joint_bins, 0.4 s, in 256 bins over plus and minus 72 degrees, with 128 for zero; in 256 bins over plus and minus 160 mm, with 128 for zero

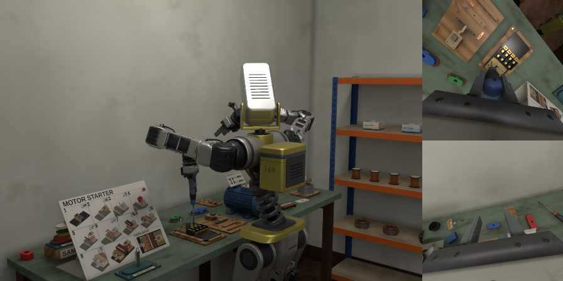R joints 134 73 -111 125 -109 68 56, 484 -291 424, 78 0 -62, 0 -100 0, 50. L joints 101 12 -109 90 -72 72 -76, 412 -12 194, -9 -5 -99, -50 86 0, 32. Torso joints 472. Base. Camera -972 1449 717, 65 -75 -14, -75 -66 0

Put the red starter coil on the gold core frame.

128 128 128 128 128 128 128 117 134 130 132 129 134 134 129 53 128 128 128 128
